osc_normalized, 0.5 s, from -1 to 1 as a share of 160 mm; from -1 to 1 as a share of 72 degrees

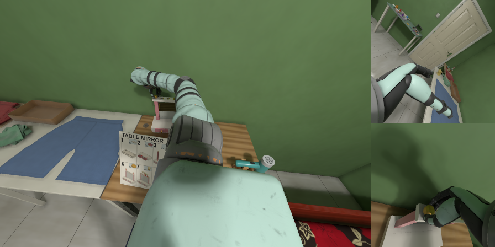R 331 -754 255, 1 0 -100, -40 -92 0, 19, tips 13 24 104, 19 56 105, 3 55 105. L 408 108 363, 48 -88 1, -84 -46 29, 81, tips 13 10 103, 18 -89 104, 3 -89 105. Base. Head -80 45. Camera 31 -83 720, 9 -70 -71, -98 -17 5

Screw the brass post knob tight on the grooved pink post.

[0.004, 0.009, 0.002, 0.000, 0.002, -0.331, 0.88, 0.000, -0.006, 0.001, -0.002, 0.008, 0.003, 0.000, 0.000, 0.000, 0.000, 0.000, 0.000, 0.000, 0.000, 0.000, -1.00, 0.000, 0.000, 0.000, 0.000, 0.000, 0.000, 0.000, 0.000, 0.000, 0.000, 0.000, 0.000, 0.000, 0.000]
